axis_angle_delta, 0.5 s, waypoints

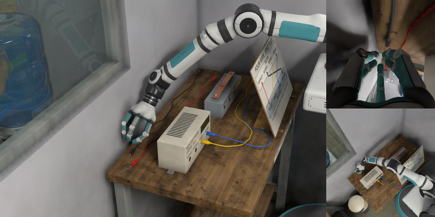R 764 351 65, 22 67 -71, -70 61 36, 24, tips 0 -20 147, 19 -6 146, 12 16 147, -12 16 146, -18 -4 146. Base. Camera -11 1611 1069, 38 -77 -51, -91 -42 -5

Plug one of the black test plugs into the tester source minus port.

position: 0.0 0.5 -3.3; rotation: -0.09 0.90 0.43 1.2; gripper: 2.2; thumb: 0.0 0.2 0.0; index: -0.1 0.1 0.0; middle: -0.1 -0.1 0.0; ring: 0.1 -0.1 0.0; little: 0.0 -0.4 0.1
base: 0.0 0.0 0.0
